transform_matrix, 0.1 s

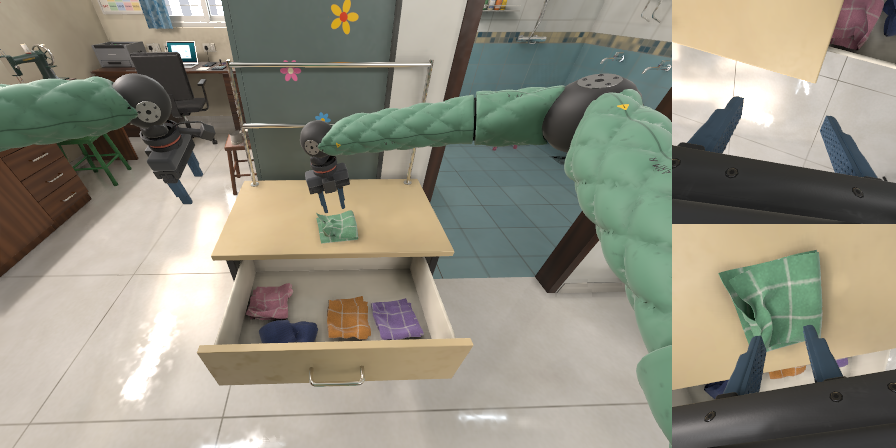R 799 10 893, 4 -18 -98, 17 -97 19, 40. L 709 349 1017, 24 0 -97, -97 -3 -24, 81. Base. Head 0 39. Camera 149 5 1361, 77 0 -64, 0 -100 0
right matrix: 0.984 0.171 0.037 0.799 0.175 -0.968 -0.181 0.010 0.005 0.185 -0.983 0.893; gripper: 0.040
left matrix: 0.025 -0.971 0.239 0.709 -1.000 -0.026 0.001 0.349 0.005 -0.239 -0.971 1.017; gripper: 0.081
base: 0.000 0.000 0.000
head: 0.002 0.680

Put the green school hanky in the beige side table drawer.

right matrix: 0.985 0.174 0.020 0.805 0.175 -0.981 -0.089 -0.024 0.004 0.091 -0.996 0.890; gripper: 0.044
left matrix: 0.025 -0.971 0.239 0.709 -1.000 -0.025 0.003 0.348 0.003 -0.239 -0.971 1.017
